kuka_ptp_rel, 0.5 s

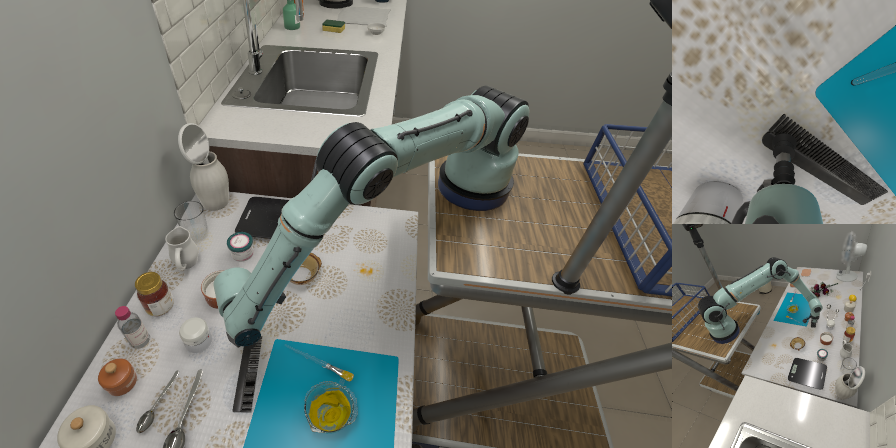R joints -52 73 -12 76 21 32 -32, 742 324 3, 0 0 -100, -88 47 0, 0. Camera 468 782 879, 11 -71 -70, -99 -16 0

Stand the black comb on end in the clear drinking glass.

PTP_REL {A1 -1.11, A2 -6.57, A3 -1.54, A4 6.13, A5 -1.47, A6 -1.74, A7 -2.38}
